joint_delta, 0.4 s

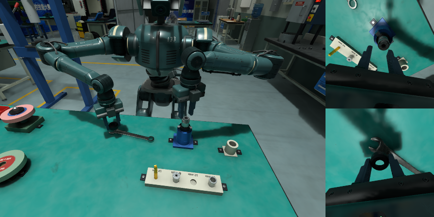R joints 92 49 -107 119 -97 76 -146, 383 -177 58, 1 1 -100, -61 79 0, 41. L joints 89 42 -80 115 -88 98 -74, 403 145 173, 1 0 -100, -55 83 -1, 36. Torso joints 362. Base. Camera 864 106 515, -81 -9 -58, -12 99 1

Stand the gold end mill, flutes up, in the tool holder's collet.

R500500500501500500500489 L510373491286478503412500 B500500500
